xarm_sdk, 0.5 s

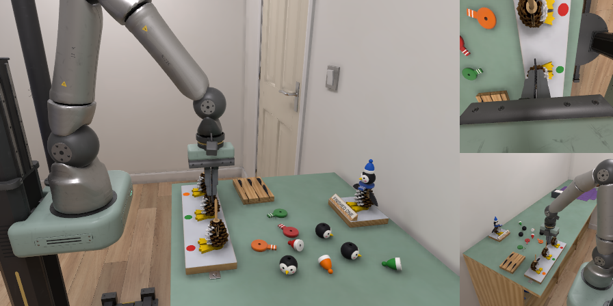R 376 -78 118, 0 0 -100, -100 -2 0, 2. Base. Camera 303 -783 485, 16 92 -35, 99 -17 0
arm.set_servo_cartesian([375.6, -77.7, 117.7, -179.9, -0.2, -89.0])
arm.set_gripper_position(19)
base.move(0.0, 0.0, 0.0)

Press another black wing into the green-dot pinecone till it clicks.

arm.set_servo_cartesian([374.4, -77.9, 113.4, -180.2, -0.2, -89.5])
arm.set_gripper_position(41)
base.move(0.0, 0.1, 0.0)
